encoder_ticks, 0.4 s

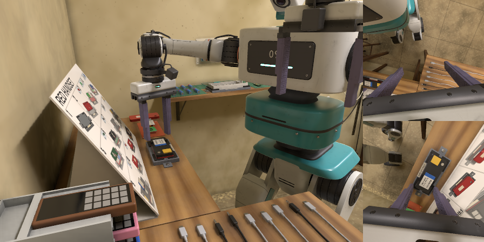R joints 101 53 -94 114 -82 92 -26, 413 -226 47, -1 0 -100, 100 -5 -1, 62. L joints 133 48 -91 121 131 -101 77, 293 179 219, 0 0 -100, 0 100 0, 128. Torso joints 283. Base. Camera 819 423 358, -58 -74 -34, -78 62 -4
3192,2651,981,3341,1114,3095,1747,62,3565,2598,1009,3428,3540,901,2920,128,283,0,0,2048

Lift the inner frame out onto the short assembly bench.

3199,2555,969,3286,1121,3075,1979,62,3564,2598,1009,3429,3541,902,2920,128,283,0,0,2048
